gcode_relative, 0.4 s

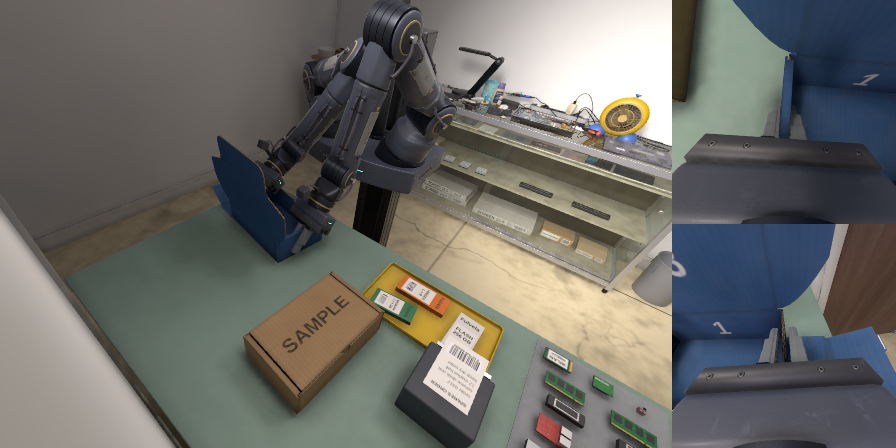R 507 -118 874, 89 -10 -45, -11 -99 0, 14. L 527 104 845, 59 -11 -80, -18 -98 0, 9. Base. Camera 959 497 1405, -66 -42 -63, -60 80 10

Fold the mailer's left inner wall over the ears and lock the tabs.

T1 G91 G1 X-7.0 Y0.4 Z13.2 A0.5 B5.6 C-1.7 S25.8
T2 G91 G1 X0.3 Y-2.3 Z5.2 A0.0 B-0.1 C0.0 S6.3
